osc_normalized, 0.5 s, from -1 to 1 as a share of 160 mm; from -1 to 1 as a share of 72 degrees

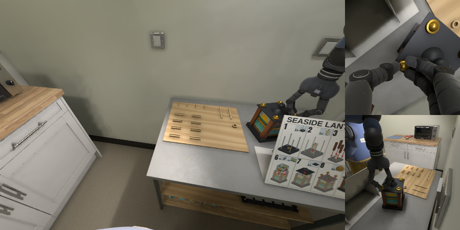R 765 -384 191, 1 -1 -100, 54 84 0, 8, tips 0 -16 176, 15 14 177, -15 14 178. Base. Camera 134 20 611, 70 24 -68, 32 -95 -1

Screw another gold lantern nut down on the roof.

[-0.004, 0.006, -0.004, 0.003, 0.001, -0.678, 1.00, 0.000, 0.000, 0.000, 0.000, 0.000, 0.000, 0.000, 0.000, 0.000, 0.000, 0.000, 0.000]
